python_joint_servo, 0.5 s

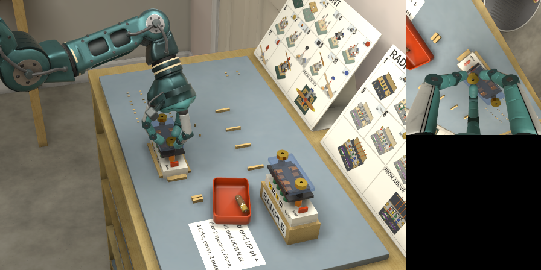R joints 13 26 72 -39 -92 -101, 506 -169 939, -1 1 -100, 10 99 1, 27, tips 0 -22 151, 20 11 152, -17 10 151. Torso joints 824. Base. Camera -174 -954 1737, 56 57 -61, 72 -69 2
arm.servo_j([0.228, 0.461, 1.250, -0.688, -1.608, -1.763])
arm.gripper.move(0.027)
arm.move_thumb(0.000, -0.022, 0.151)
arm.move_index(0.020, 0.011, 0.152)
arm.move_middle(-0.017, 0.010, 0.151)
torso.move(0.824)
base.move(0.000, 0.000, 0.000)

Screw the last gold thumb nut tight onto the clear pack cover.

arm.servo_j([0.235, 0.398, 1.353, -0.645, -1.482, -1.968])
arm.gripper.move(0.031)
arm.move_thumb(0.000, -0.024, 0.152)
arm.move_index(0.020, 0.012, 0.152)
arm.move_middle(-0.020, 0.012, 0.152)
